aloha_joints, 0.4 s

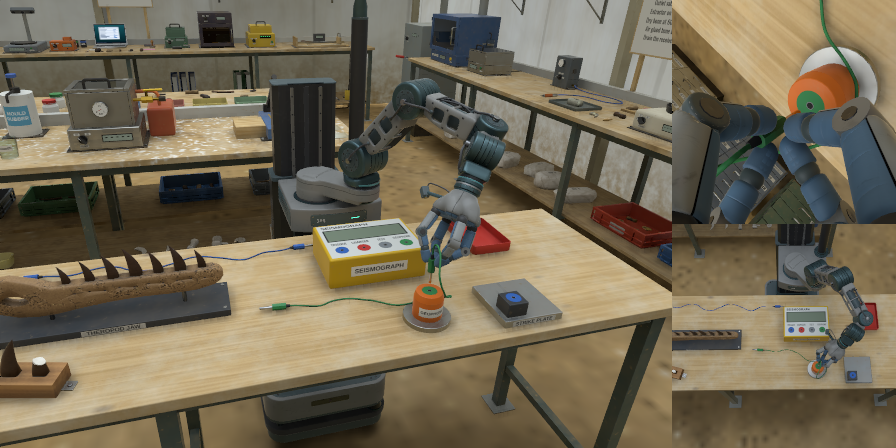R joints -41 12 34 79 59 48 -99, 666 128 148, 31 -49 -82, 30 86 -41, 11, tips 0 -21 156, 13 0 154, 0 8 153, -20 0 156. Torso joints 578. Base. Camera 1512 -336 695, -86 24 -44, 26 97 1
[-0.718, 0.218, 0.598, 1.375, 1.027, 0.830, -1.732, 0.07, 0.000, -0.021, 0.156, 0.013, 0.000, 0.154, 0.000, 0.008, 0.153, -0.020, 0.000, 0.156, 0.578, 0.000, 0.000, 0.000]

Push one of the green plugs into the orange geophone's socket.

[-0.726, 0.232, 0.610, 1.427, 0.965, 0.792, -1.656, 0.00, 0.000, -0.017, 0.155, 0.010, 0.000, 0.152, 0.000, 0.007, 0.153, -0.012, -0.001, 0.153, 0.578, 0.000, 0.000, 0.000]
